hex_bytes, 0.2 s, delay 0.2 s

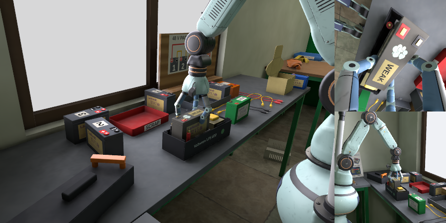R 103 324 783, -1 100 1, -72 -2 70, 64, tips 0 -38 148, 35 22 148, -35 22 147. Base. Camera 438, 1 37 93, 100 -4 0

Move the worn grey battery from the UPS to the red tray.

80580A7F4800800800A73800800800800800800800800800800800800
